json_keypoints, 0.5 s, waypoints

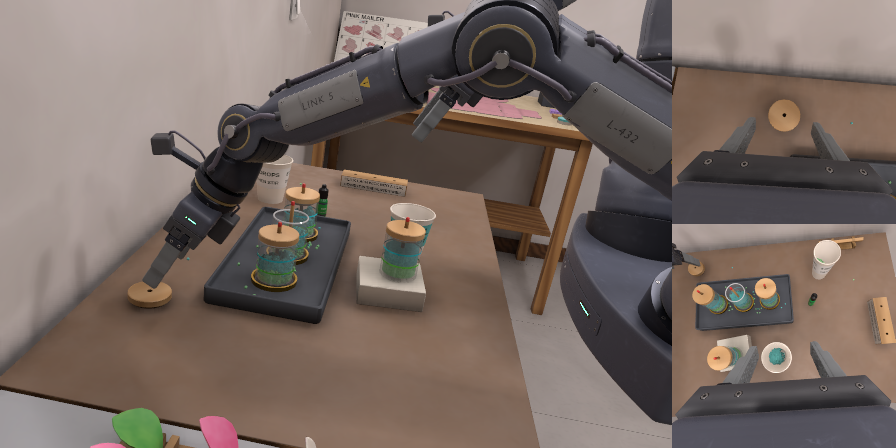R 430 -200 230, 48 -1 -88, 0 -100 1, 74. L 740 113 65, 48 0 -88, -1 -100 0, 80. Base. Camera 454 824 462, 9 -92 -39, -98 -14 12
{"right": {"points": [373.3, -199.2, 335.8, 430.4, -152.6, 229.9, 430.3, -247.1, 230.4]}, "left": {"points": [683.1, 113.3, 170.3, 740.0, 63.1, 64.7, 740.7, 163.0, 64.9]}, "base": [0.0, 0.0, 0.000]}

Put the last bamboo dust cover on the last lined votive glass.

{"right": {"points": [373.3, -199.3, 335.8, 430.4, -152.7, 230.0, 430.3, -247.2, 230.5]}, "left": {"points": [695.8, 113.0, 144.2, 752.7, 62.8, 38.6, 753.4, 162.7, 38.7]}, "base": [0.1, -0.1, 0.000]}
